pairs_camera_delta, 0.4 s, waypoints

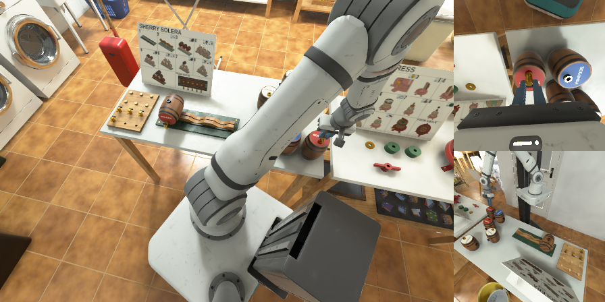R 384 -61 792, 4 30 95, -98 -19 10, 14. Base. Head -55 61. Camera 833, 0 -49 -87

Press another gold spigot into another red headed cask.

position x=-1 y=+4 z=+8 rotation rx=+0.1 ry=+0.0 rz=-0.1 grip=-14 | base forward=+0 left=+0 turn_left=+0.0
